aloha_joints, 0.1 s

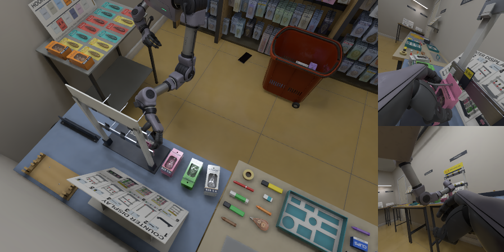R joints -60 14 138 100 -60 -56, 79 -39 53, -16 87 -46, 76 41 50, 22, tips 15 28 124, 22 66 125, 5 65 126, -11 40 66, -27 37 59. L joints 16 9 89 -46 -66 130, 602 461 129, 84 20 -51, 23 -97 -1, 51, tips 15 -13 124, 23 -79 125, 5 -79 125, -12 -43 56, -28 -40 51. Torso joints 428. Base. Camera 774 895 1072, -34 -33 -88, -69 72 -1
[0.281, 0.156, 1.555, -0.800, -1.149, 2.261, 0.53, 0.015, -0.013, 0.124, 0.023, -0.079, 0.125, 0.005, -0.079, 0.125, -0.012, -0.043, 0.056, -0.028, -0.040, 0.051, -1.053, 0.244, 2.409, 1.747, -1.045, -0.971, 0.23, 0.015, 0.028, 0.124, 0.022, 0.066, 0.125, 0.005, 0.065, 0.126, -0.011, 0.040, 0.066, -0.027, 0.037, 0.059, 0.428, 0.000, 0.000, 0.000]

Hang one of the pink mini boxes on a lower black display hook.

[0.281, 0.156, 1.556, -0.800, -1.149, 2.261, 0.55, 0.015, -0.012, 0.124, 0.023, -0.080, 0.125, 0.005, -0.080, 0.125, -0.012, -0.043, 0.056, -0.028, -0.040, 0.051, -1.053, 0.244, 2.409, 1.747, -1.046, -0.971, 0.23, 0.015, 0.028, 0.125, 0.023, 0.066, 0.125, 0.005, 0.065, 0.126, -0.011, 0.040, 0.066, -0.027, 0.037, 0.059, 0.428, 0.000, 0.000, 0.000]
